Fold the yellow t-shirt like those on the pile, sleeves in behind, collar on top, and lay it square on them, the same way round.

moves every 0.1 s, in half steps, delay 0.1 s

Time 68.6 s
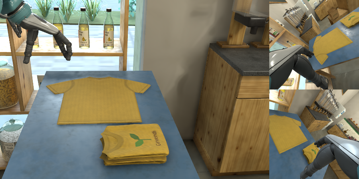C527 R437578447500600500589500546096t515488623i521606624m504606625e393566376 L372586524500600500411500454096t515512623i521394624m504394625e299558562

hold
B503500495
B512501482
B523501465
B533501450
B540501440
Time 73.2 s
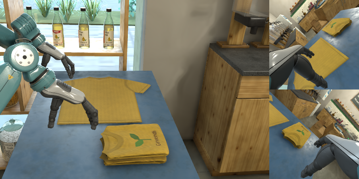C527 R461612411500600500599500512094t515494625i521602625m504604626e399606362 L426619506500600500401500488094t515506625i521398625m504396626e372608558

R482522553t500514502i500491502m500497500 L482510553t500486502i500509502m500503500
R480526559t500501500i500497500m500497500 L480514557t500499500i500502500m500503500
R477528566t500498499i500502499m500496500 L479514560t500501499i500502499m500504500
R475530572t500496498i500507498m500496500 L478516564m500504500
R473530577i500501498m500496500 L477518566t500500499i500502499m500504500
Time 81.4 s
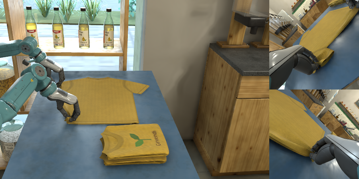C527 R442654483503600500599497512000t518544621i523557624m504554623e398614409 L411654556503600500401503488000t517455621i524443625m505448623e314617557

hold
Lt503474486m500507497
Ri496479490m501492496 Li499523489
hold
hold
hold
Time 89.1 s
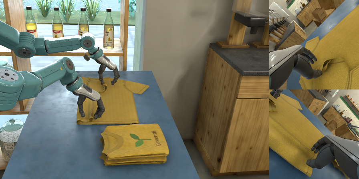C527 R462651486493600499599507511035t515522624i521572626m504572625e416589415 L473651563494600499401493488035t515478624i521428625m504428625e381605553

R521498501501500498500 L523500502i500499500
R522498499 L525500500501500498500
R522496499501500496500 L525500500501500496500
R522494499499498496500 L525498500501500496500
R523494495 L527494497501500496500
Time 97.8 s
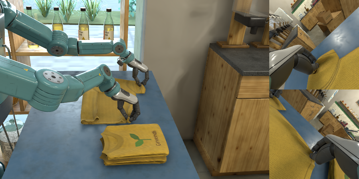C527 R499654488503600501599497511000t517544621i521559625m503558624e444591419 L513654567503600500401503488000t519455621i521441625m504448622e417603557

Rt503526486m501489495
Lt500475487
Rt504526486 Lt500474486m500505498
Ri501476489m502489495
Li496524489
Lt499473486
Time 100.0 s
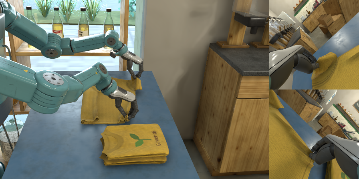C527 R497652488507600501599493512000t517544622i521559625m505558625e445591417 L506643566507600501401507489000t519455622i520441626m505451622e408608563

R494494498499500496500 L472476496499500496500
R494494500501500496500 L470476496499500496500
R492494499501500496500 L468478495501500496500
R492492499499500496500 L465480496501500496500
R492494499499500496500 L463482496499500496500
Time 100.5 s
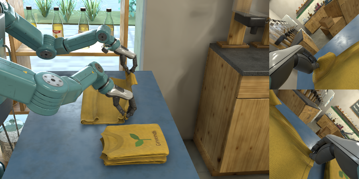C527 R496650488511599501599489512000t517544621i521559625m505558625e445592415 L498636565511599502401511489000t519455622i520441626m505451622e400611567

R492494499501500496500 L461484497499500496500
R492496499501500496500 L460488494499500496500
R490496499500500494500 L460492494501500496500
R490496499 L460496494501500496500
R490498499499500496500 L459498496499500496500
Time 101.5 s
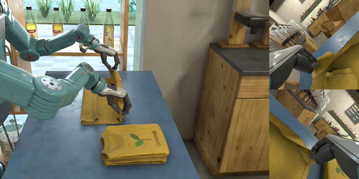C527 R491648487520598502597480512000t517544621i521559626m505558625e444593412 L477634562520598503403520489000t519455622i520441626m505451622e378617572

R492504499500500494500 L468518495499500496500
R494502500 L470520496
R494504498501500496500 L472522496501500498500
R494504498501500496500 L473524497501500496500
R494506500499500496500 L475524498501500496500
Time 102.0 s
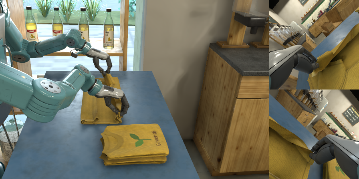C527 R490649487524597503596476511000t517544621i521559626m505558625e443595411 L469639561523597503403523489000t519455622i520441626m505451622e367619572

R496504501e501498503 L478524497501500496500
R496506501501500498500e502498501 L482524498
R496504499501500496500 L484524499499500497500
R496506499 L486522497499500497500
R496504499 L488522498501500498500
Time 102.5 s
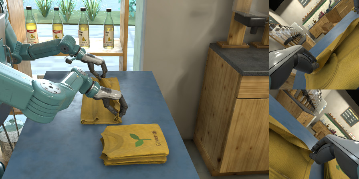C527 R489650487527596503596473511000t517544621i521559626m505558625e443595411 L464645561526597503404526489000t519455622i520441626m505451622e359620570

R497504501501500498500 L489522500501500498500
R498504499 L490520499501500498500
R498506499499500497500 L492518499501500498500
L496512499
hold
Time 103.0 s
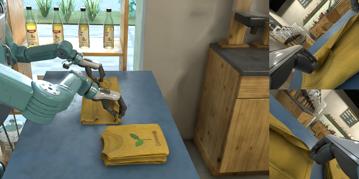C527 R488651487528596503595471512000t517544621i521559626m505558625e443596411 L461650560528596503405528489000t519455622i520441626m505451622e354621568

hold
L500500500
Li499526488
R497500501501500503500t501521490i499480491m500491495 L497500501499500502500t500478489i500522491m500502499
R496498501500500506500t499506498i499490496m500496498 L496498501498500506500t498493497i500512496m500497502
R494498500499500508500t498490502i499502499m500504500 L494498500499500508500t496510502i502500499m500489503
R494500500499502510500t497491502i497501500m500501500 L494498500499500510500t496509503i504501500m500492504
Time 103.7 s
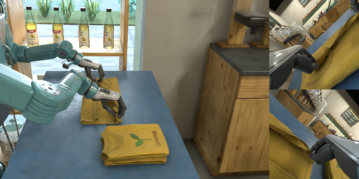C527 R487651487526597503596474512000t517542622i522558625m505558625e443596411 L461650560525597503404526489000t520455622i519442626m504450622e354621568

R492500499499500510500t498485502i499509501m499507501 L492498499499500510500t494515502i502495499m500488502
R492500499499500508500t499493502i500504501m500502501 L494498500499500508500t498506501i501498500m500497501
R494500498501500509500t500492501i500507500m500507500 L494498498499500508500t499507500i500494500m500494500
R494500500500500511500t501499500i500501500m500501500 L494498498499500510500t501500500i500498501m500499500
R494498500499500510500t500495500i500506500m500506500 L494498500499500510500t500505500i500494500m500494500
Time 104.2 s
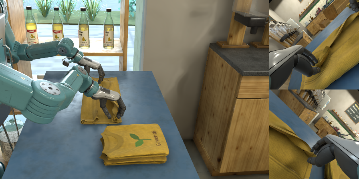C527 R485651487517598502598483511022t515528625i521565625m504565625e443596411 L458650560517598502402517489017t515469625i521438625m504437625e356620570

R494498500499500508500t500500499i500501500m500501500 L494498500499500508500t500501500i500499500m500499500
R494498500499500508500t500494500i500505500m500506500 L494498500499500508500t500506500i500495500m500494500
R492500499499500510500t500499500i500501500m500501500 L494498500499500508500t500501500i500499500m500499500
R493500502499500510500t500494500i500505500m500506500 L494498500499500508500t500506500i500494500m500494500
R494500500499500508500t500494500i500505500m500505500 L494500500499500510500t500506500i500494500m500494500
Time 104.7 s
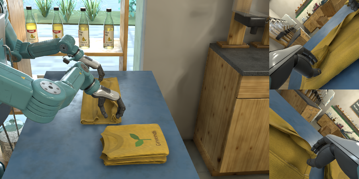C527 R483651487509600501599491511031t515524624i521570626m504570625e443595411 L456650560509600501401509489026t515473625i521433625m504432625e358619572

R496500499500500506500i500505500 L496500499m500495500
R498500499
hold
hold
hold
R500500500499500508500 L498500499499500510500
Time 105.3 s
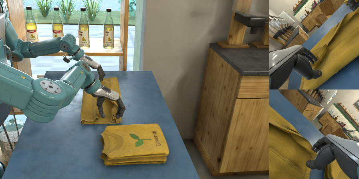C527 R482651487505600501599495511042t515518624i521575626m504575626e444595411 L456650560506600501401506489037t515479625i522427626m504427625e360618573

R500500500499500516500 L498498499498500518500
R500500500497500522500e507484509 L500498500497500522500
R500500500497500522500 L501500498497500522500
R500498500498500523500 L499498497498500523500
R498500499499500521500 L496498499499500521500
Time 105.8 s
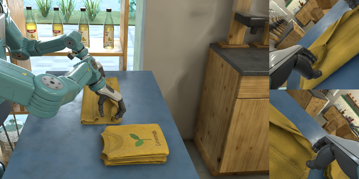C527 R481651486489599499599511511042t515518624i521575626m504575626e445592412 L455649559489599498401489489037t515479625i522427626m504427625e367617575

R492500499498500512500 L492498499497500514500
R484500499498500506500 L485500499498500506500
R477500498 L480500497
R478500497 L480500497
R480500497 L482500498
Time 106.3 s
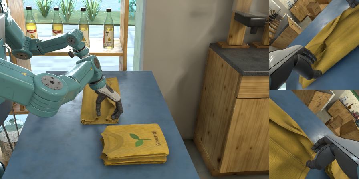C527 R477650486481598498597519511042t515518624i521575626m504575626e445592413 L451649559481598497403480489037t515479625i522427626m504427625e369616576

R480500497 L480500497499500502500
R480500497499500502500 L480500497
R480500497 L480500497
R480500497 L479500499
R480500497 L480500497
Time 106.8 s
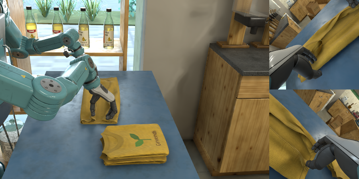C527 R472650485480598498597520511042t515518624i521575626m504575626e444593411 L446649558480598497403480489037t515479625i522427626m504427625e365616577

R482496498 L484496499
R484492499 L486492497
R485490499 L488490498501500503500
R487488500 L488488498
R490484499501498498500e506488496 L492484499501498498500
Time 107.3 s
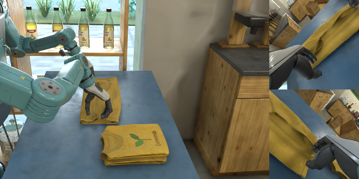C527 R467649485480598498597520511042t515518624i521575626m504575625e444594410 L441647558479598498403479489037t515479625i522427626m504427625e361615577

R494480498501496496500 L494480500500496494500
R498478499500496494500 L496478499500496494500
R497478501500496494500 L496478499500496494500
R497478501500494494500 L496480499502494494500
R496478499 L496480499502494494500
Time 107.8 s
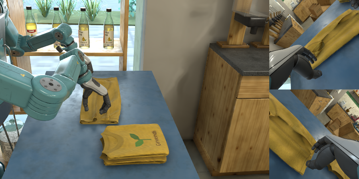C527 R466643485485599498598516515042t515518624i521575626m504575625e445591409 L440642557484599497402484485037t515479625i522427626m504427625e359614578

R498486499501498498500 L499486497
hold
L500500500
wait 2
L502500501
R501500498 L504500499500502500500 B499499502
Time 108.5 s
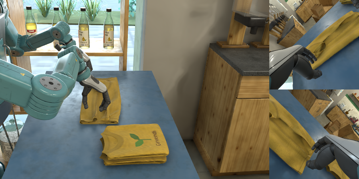C527 R466641485486599498598514516042t515518624i521575626m504575625e446590408 L440640557486599498402486483037t515479625i522427626m504427625e359614578

R501500496 L507500498 B499498504
R503500497501502498500 L507500498500502500500 B499498505
R504500495500504500500 L509500499500502500500 B499497506
R504500495500504500500 L511500498500504500500 B499496507
R505500493500504500500 L514500496500504500500 B498496509
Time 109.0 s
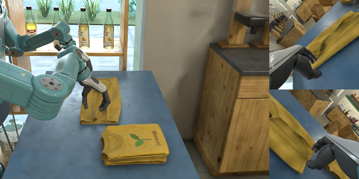C527 R466641485486599498598514516042t515518624i521575626m504575625e446590408 L440640557486599498402486483037t515479625i522427626m504427625e358614577

R507500492500504500500 L517500495500504500500 B498496510
R507500492500504500500 L518500498500504500500 B498495511
R507500492500506500500 L520500496500506500500 B498494513
R508500490500506500500 L523500493500506500500 B497494514
R508500490500506500500 L525500494498506499500 B497493515
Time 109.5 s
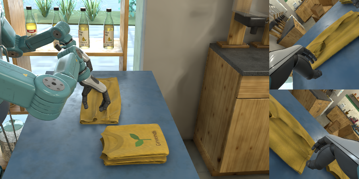C527 R466641485486599498598514516042t515518624i521575626m504575625e448591408 L440640557486599498402486484037t515479625i522427626m504427625e358614575

R508500488500506500500 L527500497498506499500 B497492516
R511500487500508500500 L527500495500508500500 B497492517
R511500487500508500500 L530500493500508500500 B497492518
R510500489500508500500 L530500493501508498500 B496492519
R511500487500508500500 L532500492501508498500 B496491520
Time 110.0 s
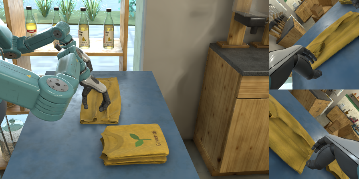C527 R466641484486599498598514516042t515518624i521575626m504575625e450591407 L440640557486599497402486484037t515479625i522427626m504427625e357614570

R512500485500508500500 L532500492500508500500 B496490520
R512500485500508500500 L534500493500508500500 B496490521
R513500486500510500500 L536500494500510500500 B496490522
R512500485500510500500 L536500494500510500500 B496490523
R512500483500510500500 L537500492500510500500 B496490523
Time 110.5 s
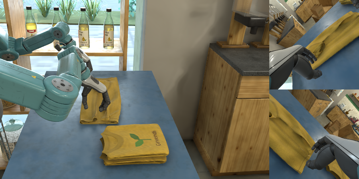C527 R466641484486599498598514516042t515518624i521575626m504575625e453591408 L440640557486599497402486484037t515479625i522427626m504427625e356614564

R514500484500510500500 L539500490500510500500 B496489523
R514500484500510500500 L539500492500510500500 B496489524
R515500482500510500500e504494489 L539500492501510498500 B495489524
R512500483498510499500e506494489 L539500492501510498500 B495489524
R512500483500510500500e503496491 L539500490500510500500 B495489524
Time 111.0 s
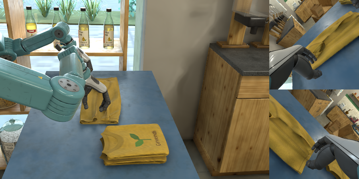C527 R466641484486599498598514516042t515518624i521575626m504575625e457591408 L440640557486599497402486484037t515479625i522427626m504427625e355614557

R514500484500510500500 L541500491500510500500 B496489525
R514500484500510500500 L541498493500510500500 B496488525
R512502483500510500500 L539500492500510500500 B496488524
R513500481500510500500 L539500490500510500500 B495489524
R514500484500510500500 L537500492500510500500 B495489524
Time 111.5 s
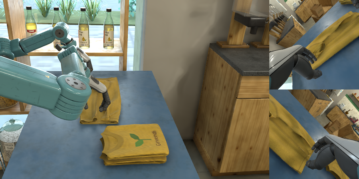C527 R466641484486599498598514516042t515518624i521575626m504575625e461590408 L440640556486599497402486484037t515479625i522427626m504427625e356612549

R512500485500510500500 L536500494501510498500 B496489523
R512500483500510500500 L539500492501508498500 B496490523
R514500484500510500500 L539500490500508500500 B496490523
R512500485500510500500 L534500493500510500500 B496490522
R512500485500508500500 L534500493500510500500 B496490521
